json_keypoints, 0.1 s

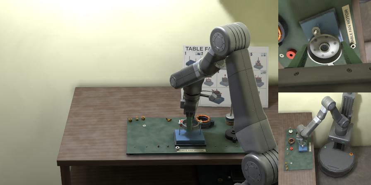R 400 -348 947, 0 0 -100, -10 100 0, 71. Camera 20 1298 1965, 31 -83 -46, -94 -35 0
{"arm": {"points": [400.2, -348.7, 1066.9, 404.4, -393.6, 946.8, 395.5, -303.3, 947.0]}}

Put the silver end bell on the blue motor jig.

{"arm": {"points": [400.1, -348.5, 1042.2, 403.9, -388.5, 922.1, 395.9, -308.1, 922.2]}}
